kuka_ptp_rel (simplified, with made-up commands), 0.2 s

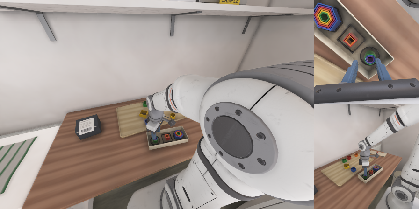R joints -1 -9 138 0 51 -42, 347 3 63, 1 0 -100, -68 73 0, 41. Torso joints 396. Base. Camera 3 121 560, 74 -27 -62, -34 -94 0

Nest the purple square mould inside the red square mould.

PTP_REL {A1 4.53, A2 3.15, A3 -4.26, A4 0.04, A5 0.93, A6 -1.68}
